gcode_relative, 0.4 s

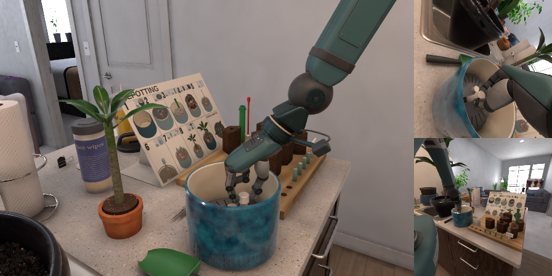R 340 442 1028, 13 -6 -99, 38 92 0, 8, tips 15 32 124, 15 64 125, 7 45 64. Base. Camera -84 759 1358, 82 -45 -36, -49 -87 -3

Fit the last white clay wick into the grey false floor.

G91 G1 X-0.4 Y0.2 Z-7.2 A-0.1 B0.2 C0.2 S0.0
